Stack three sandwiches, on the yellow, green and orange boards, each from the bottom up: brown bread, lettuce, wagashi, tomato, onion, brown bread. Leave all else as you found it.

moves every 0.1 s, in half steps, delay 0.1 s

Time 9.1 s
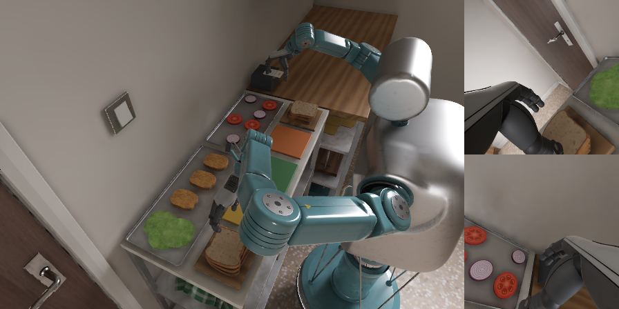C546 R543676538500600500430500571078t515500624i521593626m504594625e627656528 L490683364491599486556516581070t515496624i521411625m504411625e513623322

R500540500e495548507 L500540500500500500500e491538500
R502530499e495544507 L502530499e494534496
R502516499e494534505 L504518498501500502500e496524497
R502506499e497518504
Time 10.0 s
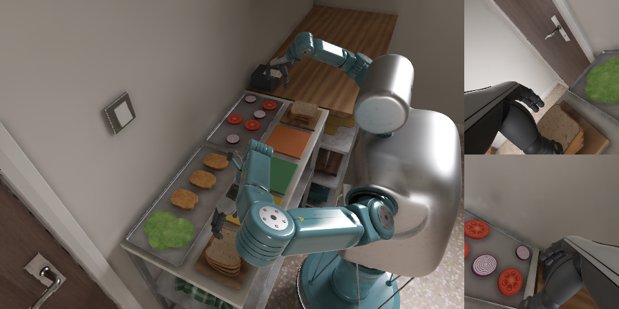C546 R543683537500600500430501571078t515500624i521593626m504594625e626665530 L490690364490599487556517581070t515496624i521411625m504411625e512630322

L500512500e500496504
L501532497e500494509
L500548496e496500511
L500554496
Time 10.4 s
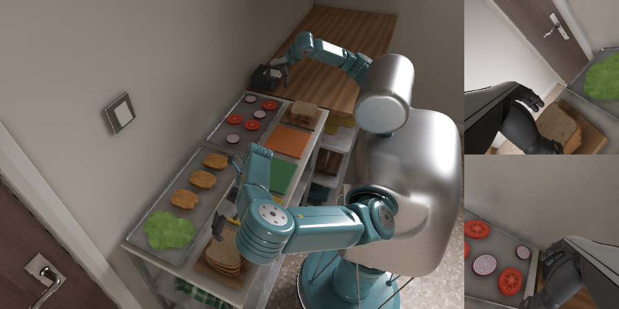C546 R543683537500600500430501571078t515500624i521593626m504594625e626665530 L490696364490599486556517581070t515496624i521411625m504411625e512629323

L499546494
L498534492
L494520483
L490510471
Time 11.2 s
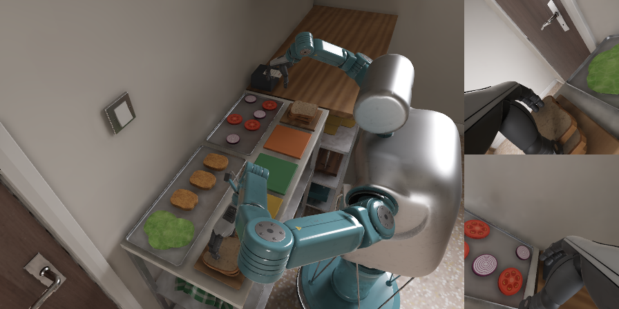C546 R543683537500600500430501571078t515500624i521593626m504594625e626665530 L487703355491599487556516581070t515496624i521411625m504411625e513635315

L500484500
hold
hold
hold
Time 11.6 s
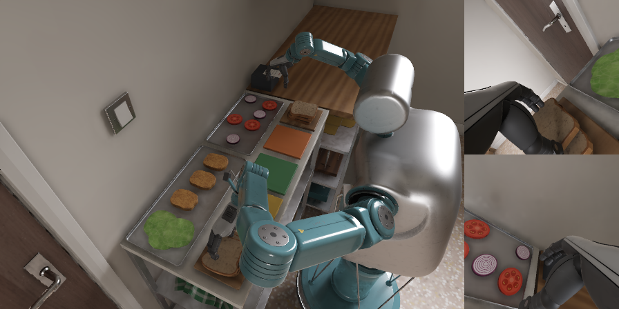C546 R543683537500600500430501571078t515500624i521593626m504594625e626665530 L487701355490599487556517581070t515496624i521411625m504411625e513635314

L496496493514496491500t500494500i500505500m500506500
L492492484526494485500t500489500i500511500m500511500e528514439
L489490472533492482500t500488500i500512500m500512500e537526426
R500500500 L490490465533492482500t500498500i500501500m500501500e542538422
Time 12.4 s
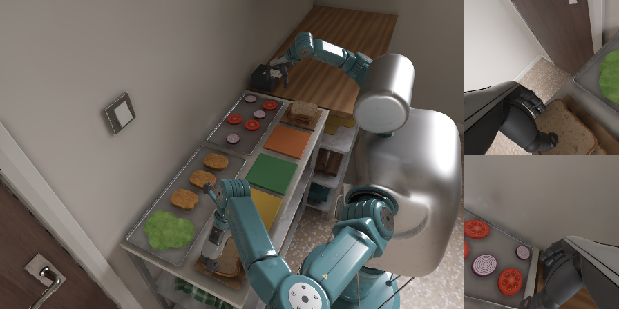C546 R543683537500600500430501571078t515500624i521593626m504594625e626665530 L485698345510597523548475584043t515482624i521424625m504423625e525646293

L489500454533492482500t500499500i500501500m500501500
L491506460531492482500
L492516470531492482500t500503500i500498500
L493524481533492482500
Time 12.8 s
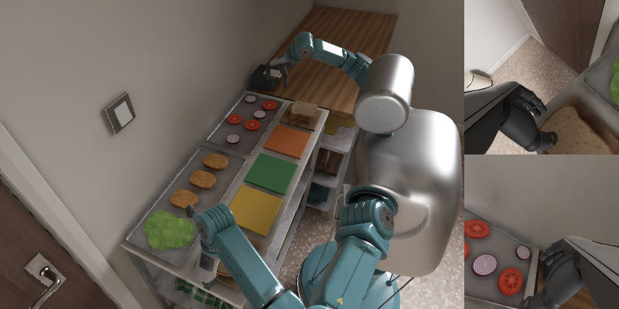C546 R543683537500600500430501571078t515500624i521593626m504594625e626665530 L483698337521585549536447576041t515481624i521425625m504425625e534657283

L493528486534492483500
L495528489531492485500
L496518493520494490500
hold
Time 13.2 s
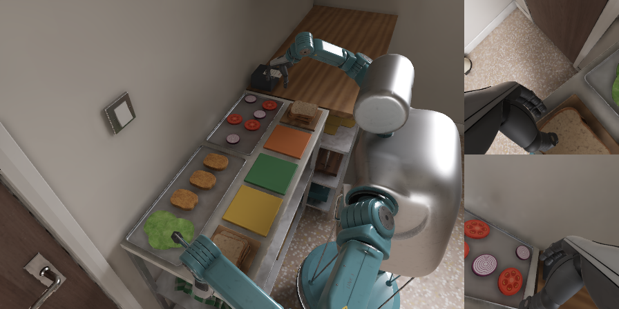C546 R543683537500600500430501571078t515500624i521593626m504594625e626665530 L482703335526570567526428565042t515481624i521425625m504425625e538661281

hold
hold
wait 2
L502500499
hold
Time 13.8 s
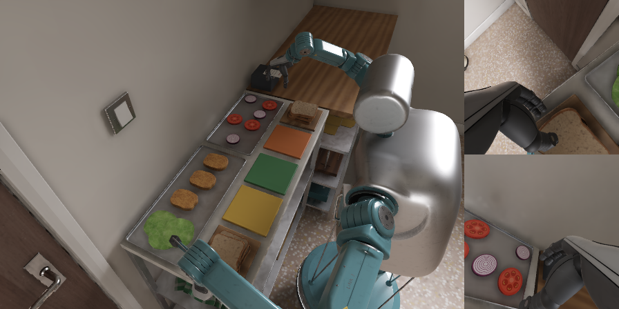C546 R543683537500600500430501571078t515500624i521593626m504594625e626665530 L482703335526570567526428565042t515481624i521425625m504425625e538661281

hold
hold
L500512504
L503520510
L504518513499502498500
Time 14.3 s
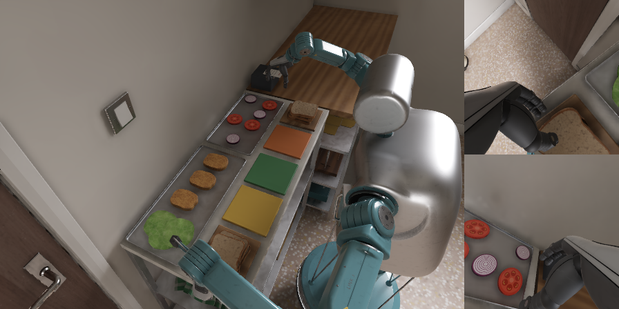C546 R543683537500600500430501571078t515500624i521593626m504594625e626665530 L482704336526570567526428565042t515481624i521425625m504425625e538662281

L505508515
L507504519
L509502522
L509500522
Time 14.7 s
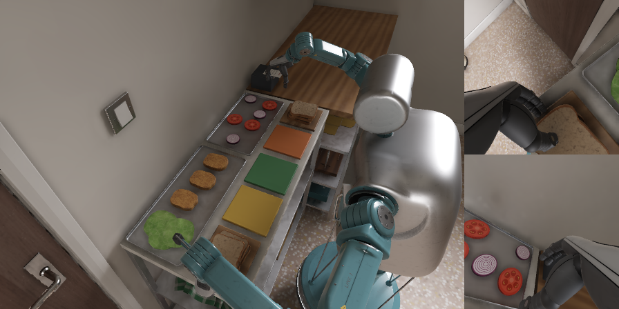C546 R543683537500600500430501571078t515500624i521593626m504594625e626665530 L483706339527570566526428565042t515481624i521425625m504425625e537661282

L508500521
L506500513
L503500505
hold
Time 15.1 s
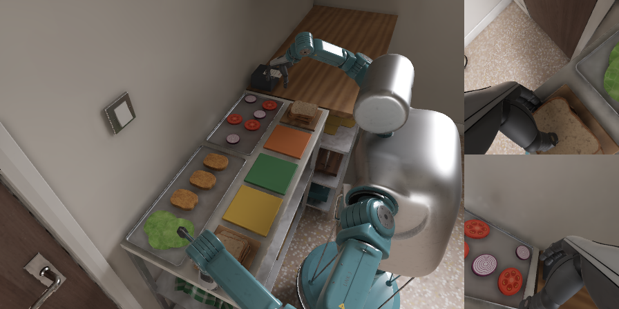C546 R543683537500600500430501571078t515500624i521593626m504594625e626665530 L485706343527570566526428565042t515481624i521425625m504425625e536660282

hold
L499498498t500494500i500505500m500505500
L498496496t500489500i500511500m500511500
L497496495t500488500i500512500m500512500
L498496496t500489500i500512500m500512500
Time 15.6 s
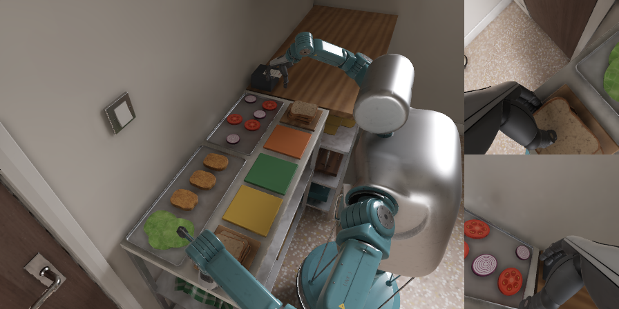C546 R543683537500600500430501571078t515500624i521593626m504594625e626665530 L485706342527570566526428565024t515473624i521434625m504434625e536660282

L498496496t500499500i500501500m500501500
L498494496t500496499i500504499m500502499
L498494496t500498500i500504500m500504500
L499496498t500496500
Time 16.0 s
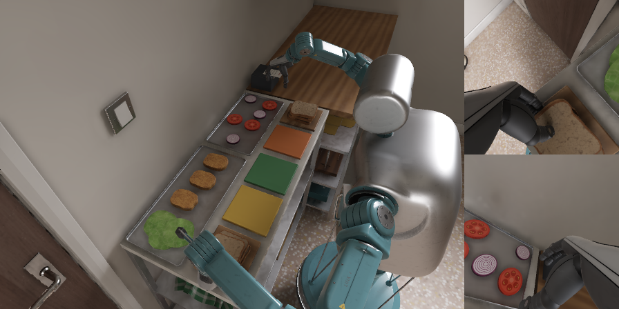C546 R543683537500600500430501571078t515500624i521593626m504594625e626665530 L484705341527570566526428565014t515467624i521439625m504438625e536660282

L499496498
Lt500496499i500503499m500501499
L500496500t500492498i500506498m500503499
L500496500t501489496i499507497m500504498
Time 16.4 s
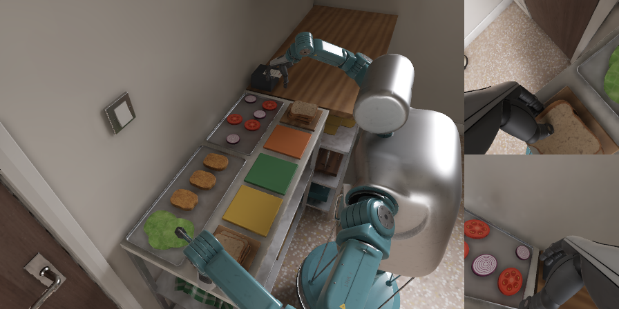C546 R543683537500600500430501571078t515500624i521593626m504594625e626665530 L484704341527570566526428565007t515464624i521443625m504442625e536660282

L500494500t501491497
L501492502
L503486505i500504499
L504480507
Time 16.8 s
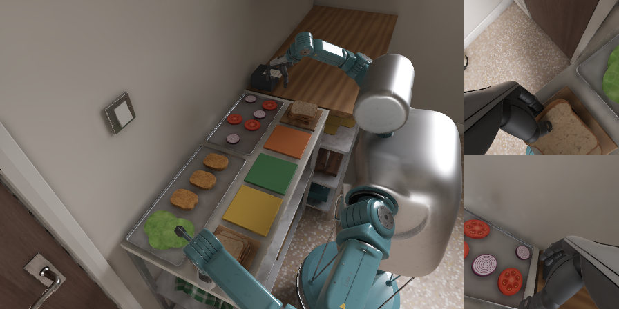C546 R543683537500600500430501571078t515500624i521593626m504594625e626665530 L484702341527570566526428565001t515461623i520445624m504444624e536660282

L505470511
L505460515
L509452522
L510444531
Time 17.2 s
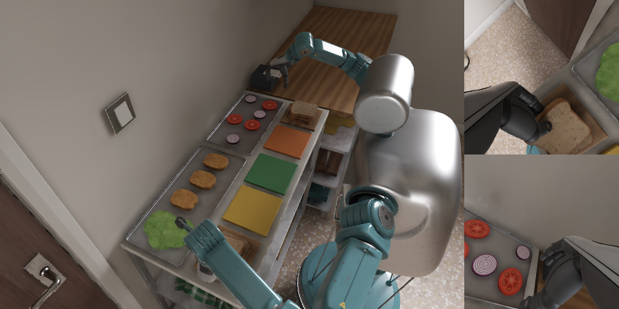C546 R543683537500600500430501571078t515500624i521593626m504594625e626665530 L486694345527570566526428565001t515461623i521446624m504444624e534657284

L515438535i500503499m500501500
L515436535t500495499
L513438531
L510448524e489470514
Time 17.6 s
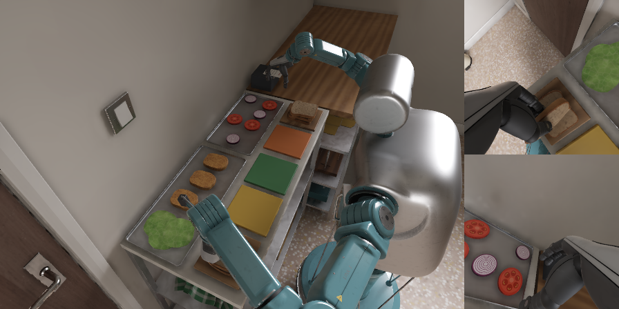C546 R543683537500600500430501571078t515500624i521593626m504594625e626665530 L488681352527570566526428565001t515461623i521445624m504444625e531652287

L505468515t500497499e496480506
Lt500498500i500502500m500501500e499490503
Lt500499500i500501500
Lt501500500
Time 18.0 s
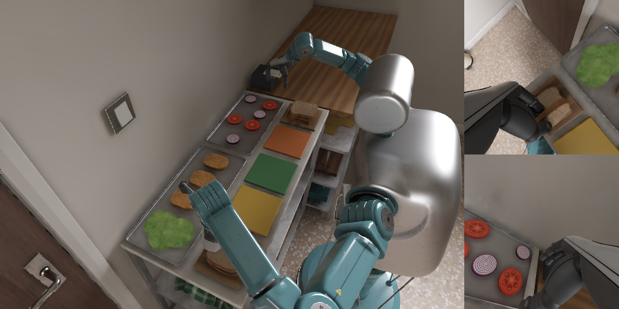C546 R543683537500600500430501571078t515500624i521593626m504594625e626665530 L489677354527570566526428565002t515462624i521445625m504444625e530649288

hold
hold
Li500500501
Lt499500500
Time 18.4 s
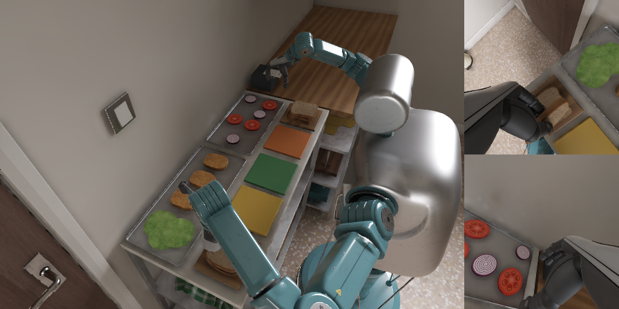C546 R543683537500600500430501571078t515500624i521593626m504594625e626665530 L489677354527570566526428565003t516463624i521445625m504444625e530649288

hold
Li500501499
hold
Lt500499500
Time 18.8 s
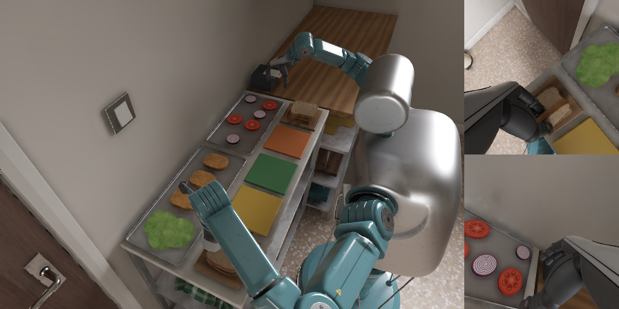C546 R543683537500600500430501571078t515500624i521593626m504594625e626665530 L489677354527570566526428565004t515463624i521445625m504444625e530649288

hold
hold
hold
hold
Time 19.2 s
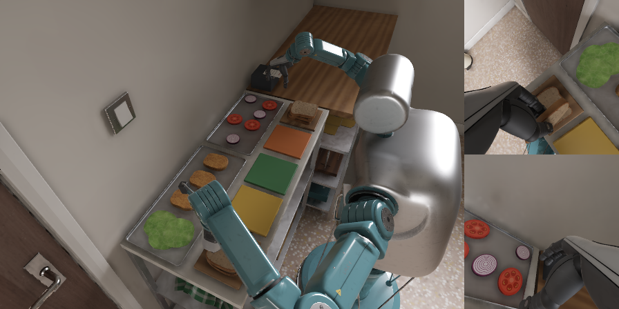C546 R543683537500600500430501571078t515500624i521593626m504594625e626665530 L489677354527570566526428565004t515463624i521445625m504444625e530649288

hold
hold
hold
hold
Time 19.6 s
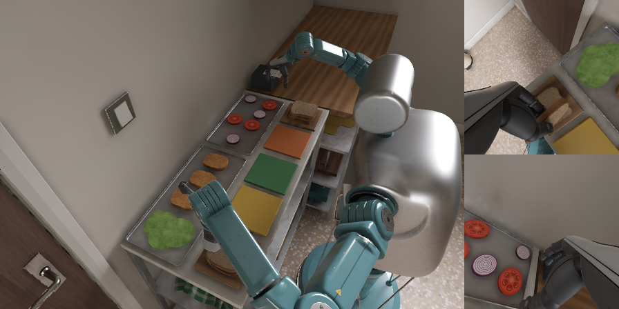C546 R543683537500600500430501571078t515500624i521593626m504594625e626665530 L489677354527570566526428565004t515463624i521445625m504444625e530649288

hold
hold
hold
hold
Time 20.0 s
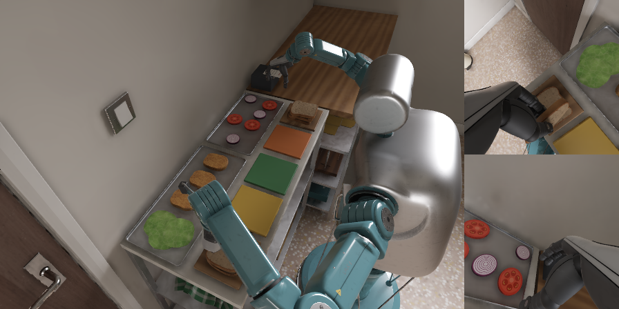C546 R543683537500600500430501571078t515500624i521593626m504594625e626665530 L489677354527570566526428565004t515463624i521445625m504444625e530649288

hold
L511504522498500501500
L525508546496500502500
L537510571495502503500
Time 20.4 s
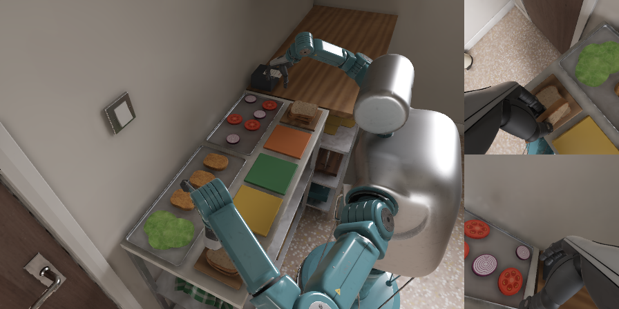C546 R543683537500600500430501571078t515500624i521593626m504594625e626665530 L491678358527571565526429566004t515463624i521445625m504444625e529648289

L543512584493504504500
L547514593491504504500e467454547
L552514597489504505500e462446563
L553512599487504506500e462438577
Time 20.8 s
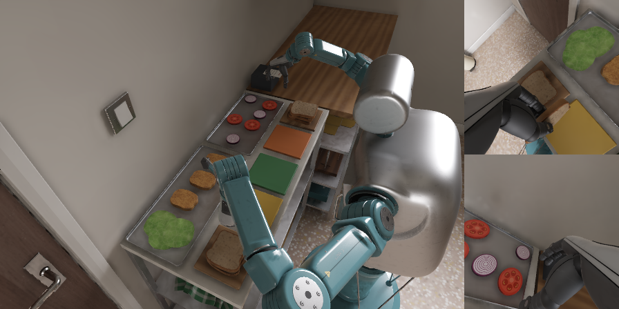C546 R543683537501600500430501571078t515500624i521593626m504594625e626665530 L501681376526576560530435570004t515463624i521445625m504444625e522639299

L553514599487506506500e462440590
L550514598489506505500e465444602
R500500500501500502500 L548520594491504504500e472450603
L539538575493502504500e475474590
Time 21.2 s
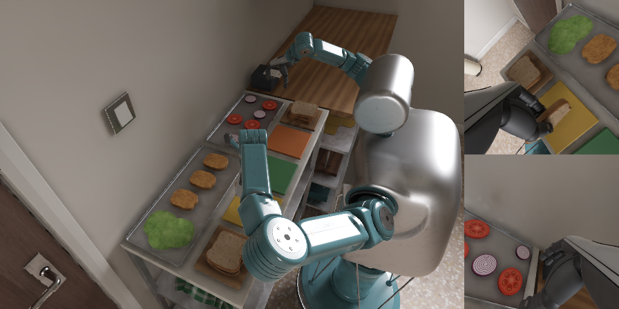C546 R543683537500600500430500571078t515500624i521593626m504594625e626665530 L510684394525581552535442574004t515463624i521445625m504444625e516630314

L524558544495502503500e479498562
L496568493496502502500
L475568448
L468566433
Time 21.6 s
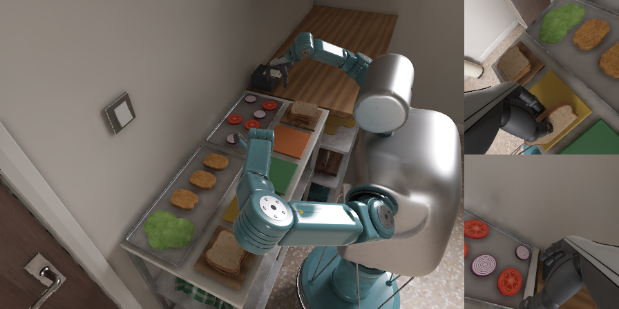C546 R543683538500600500430500571078t515500624i521593626m504594625e627665530 L512698397524584548537446575004t515463624i521445625m504444625e511630323

L472566442
L480558459
L485544469
L492524484
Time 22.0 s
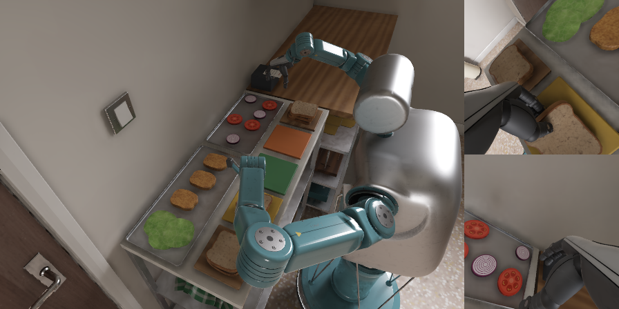C546 R543683537500600500430500571078t515500624i521593626m504594625e627665530 L507710388524584549537445575004t515463624i521445625m504444625e512639314

hold
hold
hold
hold
L499498498486500507500t500501500i500499501m500498501
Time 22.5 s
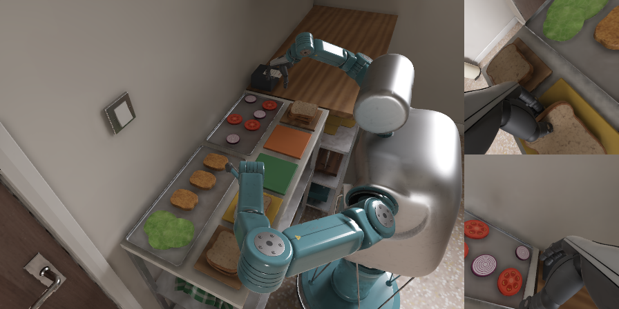C546 R543683537500600500430500571078t515500624i521593626m504594625e627665530 L507711387524584549537446575004t515463624i521445625m504444625e512639313

L499498498473500513500t500506500i500493501m500493501
L500498500468500516500t500512500i500487500m500487500e487462573
L500500500469500515500t500512500i500486500m500487500
L498500496477500511500t500509500
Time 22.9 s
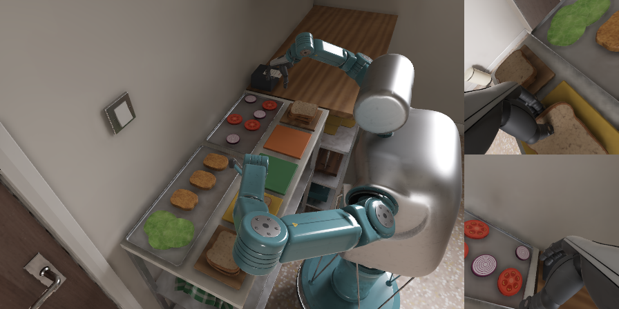C546 R543683537500600500430500571078t515500624i521593626m504594625e627665530 L507711386517593533541463583020t515471624i521436626m504435625e509633326

L498500496484500508500
L497500495489500505500
L497498495491500504500
L498488496495500503500
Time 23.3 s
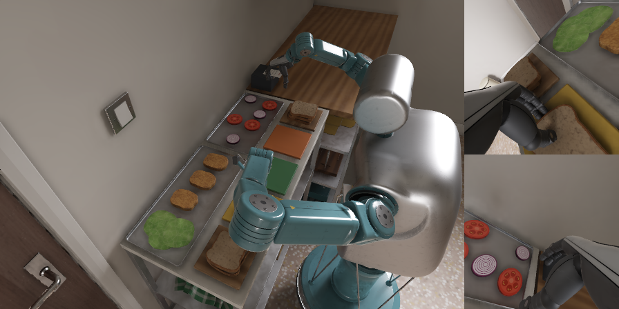C546 R543683537500600500430500571078t515500624i521593626m504594625e627665530 L506711385511597522543475587033t515477624i521429626m504429626e509631331

L496476495
L480458492498500501500
L461448488496500502500
L430462481491500504500
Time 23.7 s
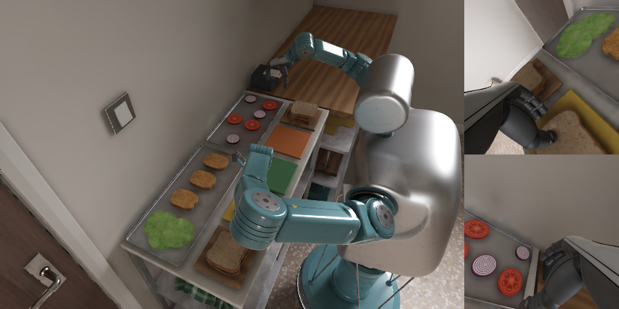C546 R543683537500600500430500571078t515500624i521593626m504594625e627665530 L503705383510598520543478587033t515477624i521429626m504429626e511628328

L403484474487500506500
L389498469484498508500e495506507
L388500470484498508500e493504521
L388500470483500511500
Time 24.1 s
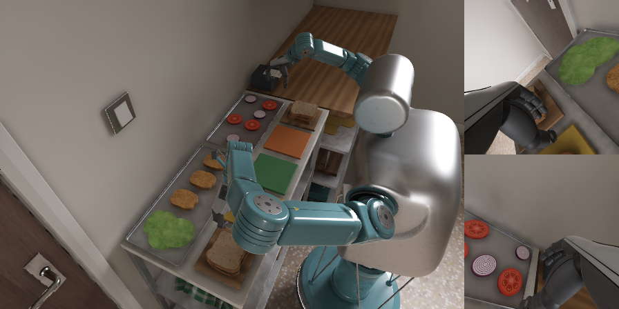C546 R543683537500600500430500571078t515500624i521593626m504594625e627665530 L483701378506599511543488589033t515477624i521429626m504429626e510629330

L389504469485500510500
L403512474488500508500
L422520478492500506500e483534515
L454516489e487528506
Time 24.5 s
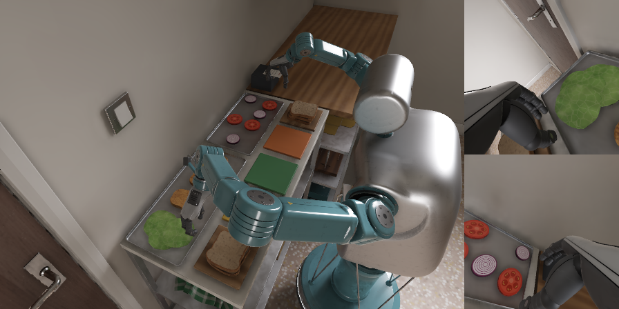C546 R543683537500600500430500571078t515500624i521593626m504594625e627665530 L462703372501600501543498590033t515477624i521429626m504429626e507634334

L482508495e492518502
Le500500500
hold
hold
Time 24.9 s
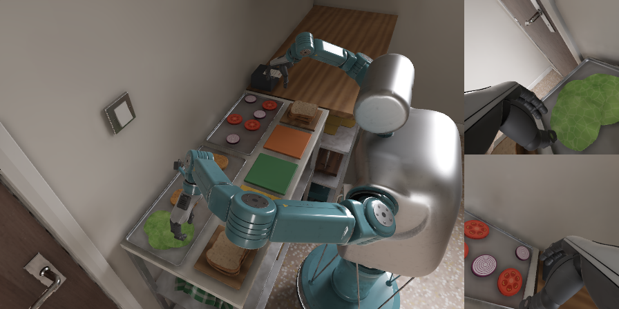C546 R543683537500600500430500571078t515500624i521593626m504594625e627665530 L458704370500600500543500590033t515477624i521429626m504429626e506636334

hold
L500512500i500501500m500501500
L500526500
L499536498
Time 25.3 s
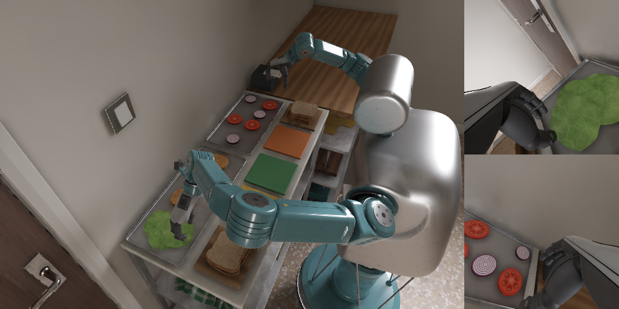C546 R543683537500600500430500571078t515500624i521593626m504594625e627665530 L458706370500600500543500590033t515477624i521429626m504429625e506637334

L499536498
L500532500
L500524500e494520501
L498512501
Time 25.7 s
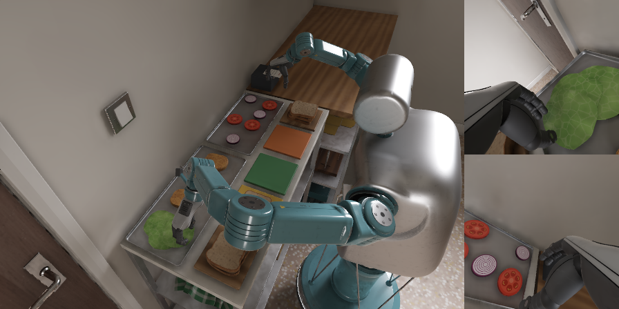C546 R543683537500600500430500571078t515500624i521593626m504594625e627665530 L458713370500600500543500590032t515477624i521430626m504430625e504641335

hold
L500500500
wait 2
Lt500495500i500507500m500505500
hold
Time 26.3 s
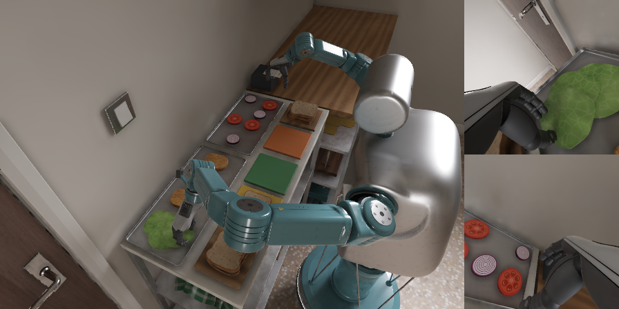C546 R543683537500600500430500571078t515500624i521593626m504594625e627665530 L458714370500600500543500590032t515477624i521430626m504430625e504641334

Lt500495500i500507500m500506500
Lt500496500i500507499m500506500
Lt500496500i500507500m500506500
Lt500496500i500506500m500506500
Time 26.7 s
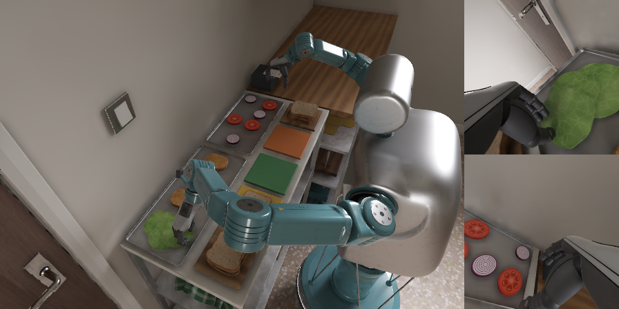C546 R543683537500600500430500571078t515500624i521593626m504594625e627665530 L458714370500600500543500590018t515471624i521440626m504438626e504641334

Lt500496500i500506500m500506500
Lt500495500i500507500m500506500
Lt500495500m500506500
Lt500495500i500504499m500506499
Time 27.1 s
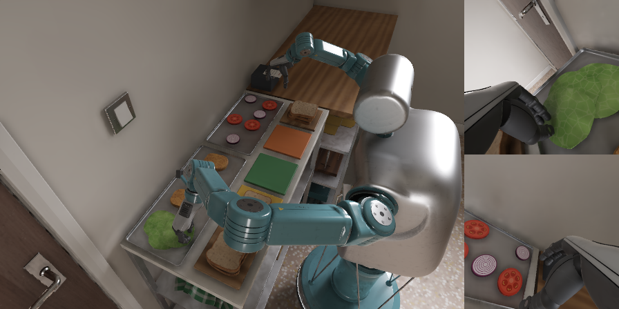C546 R543683537500600500430500571078t515500624i521593626m504594625e627665530 L458714370500600500543500590005t515466624i521447626m504445626e504641334

Lt500495500
Lt500495500m500502500
L500494500t500494499
L500482500t500497499i500499500
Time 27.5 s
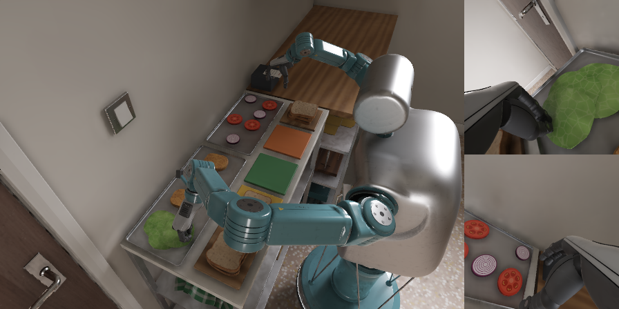C546 R543683537500600500430500571078t515500624i521593626m504594625e627665530 L458714370500600500543500590000t515462625i521452625m504450625e504641334

L502464499t501495498i500500499m500501499
L503448501
L512444507t501494498m500501499
L527448514
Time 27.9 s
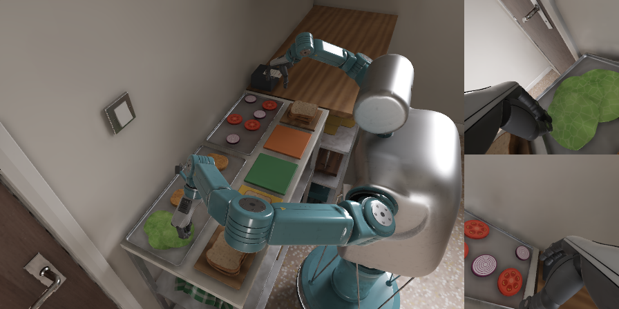C546 R543683537500600500430500571078t515500624i521593626m504594625e627665530 L458705370500600500543500590000t515462624i521452625m504450625e506637333

L531464514t501495499
L517482507
hold
Li500499500
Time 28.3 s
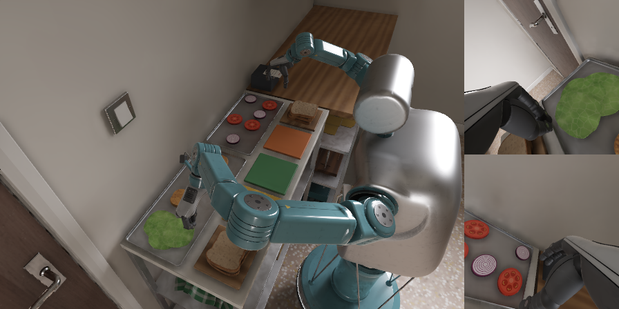C546 R543683537500600500430500571078t515500624i521593626m504594625e627665530 L463699373500600500544500590000t514461625i521452625m504451624e507635333

Lt501496498
L500502500
L497508499t500501499i501493501m500495501
L494516496t500510500i501484502m500486501
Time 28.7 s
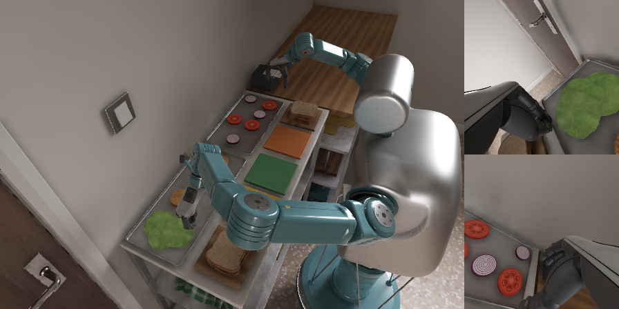C546 R543683537500600500430500571078t515500624i521593626m504594625e627665530 L463700372500600500543500590000t514462624i521452625m504450625e507635333

L489524496t500515500i501480501m500486500
L487528495t500514500i500481499m500484500
L487532495e495508509
L486534494e495510507
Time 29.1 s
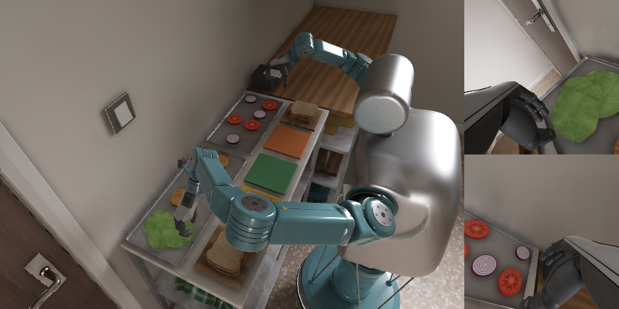C546 R543683537500600500430500571078t515500624i521593626m504594625e627665530 L460705372500600500543500590030t514476624i522431625m504432625e506638333

L488532495i500499500
L491530495t501500500
L492526497
L495524498
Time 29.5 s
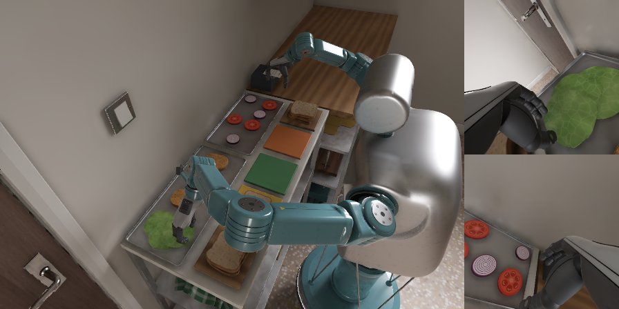C546 R543683537500600500430500571078t515500624i521593626m504594625e627665530 L458711371500600500543500590033t515478624i521429625m504430625e505640334

L497518499
L500514500
hold
hold
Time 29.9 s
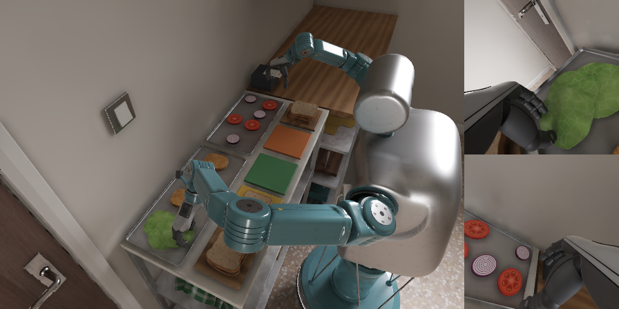C546 R543683537500600500430500571078t515500624i521593626m504594625e627665530 L458714370500600500543500590033t515477624i521429625m504430625e504642335

Lt500498500i500502500m500501500
Lt500493499i499505499m500503499
Lt501489498i499508498m500504499
Lm500504499
Li500505499
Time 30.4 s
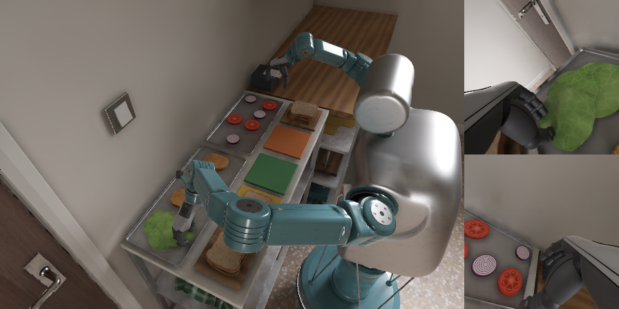C546 R543683537500600500430500571078t515500624i521593626m504594625e627665530 L458715371500600500543500590018t516468622i521436624m504433624e504642335

L500494500t500497500i500503500m500502500
L500480500t500498500m500502500
L500464500t499506502i500496502m500500501
L503448501t499502502i500500502m500503501
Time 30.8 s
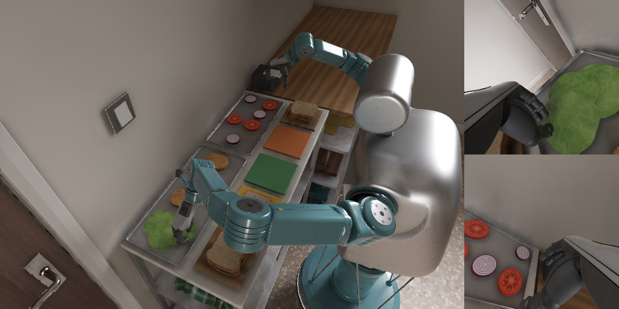C546 R543683537500600500430500571078t515500624i521593626m504594625e627665530 L458711371500600500544500590015t516466623i521438624m504435624e505641334

L513444505
L529448513t500497501i500505500m500504500e512466501
L529464515t500496500i500506499m500505500e510472502
L517482507t500496500i500506500e504488503
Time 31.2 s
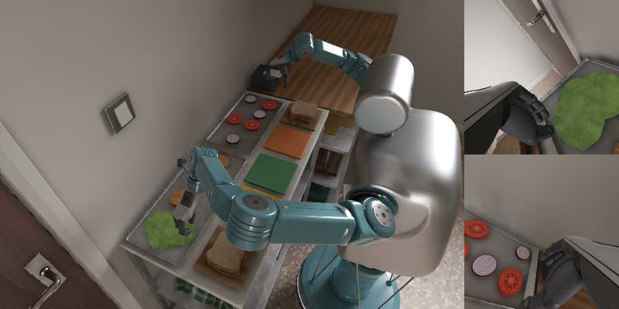C546 R543683537500600500430500571078t515500624i521593626m504594625e627665530 L462701373500600500544500590012t516467624i521441625m504439625e507635333

L504496500t500496500i500505500m500505500
Lt500496500i500505500m500505500
Lt499496500i500506500m500505500
Lt499496500m500505500
